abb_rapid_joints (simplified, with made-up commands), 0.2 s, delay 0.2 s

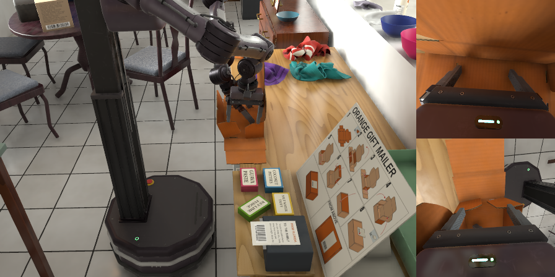R joints 62 32 -97 91 -70 -19 56, 387 -122 828, -9 1 -100, -100 0 9, 98. L joints 52 21 -115 87 -14 -60 -54, 424 39 758, 57 0 -82, 0 -100 0, 110. Torso joints 838. Base. Camera 313 -1296 1560, -4 82 -57, 100 2 -4
T_ROB_R: MoveAbsJ [62.4,32.2,-97.4,90.8,-70.0,-18.7,56.3], v10, fine, tool0;
T_ROB_R: g_MoveTo 97.7;
T_ROB_L: MoveAbsJ [51.7,21.4,-114.9,87.0,-14.0,-60.0,-54.4], v10, fine, tool0;
T_ROB_L: g_MoveTo 109.9;
Set_torso [838.3];
Set_base [0.0,0.0,0.0];

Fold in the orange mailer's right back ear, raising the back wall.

T_ROB_R: MoveAbsJ [61.8,32.1,-98.3,90.4,-67.7,-21.1,55.2], v30, fine, tool0;
T_ROB_R: g_MoveTo 83.6;
T_ROB_L: MoveAbsJ [51.1,21.3,-114.4,86.3,-14.5,-59.4,-54.1], v30, fine, tool0;
Set_torso [837.1];
Set_base [0.0,0.1,0.0];
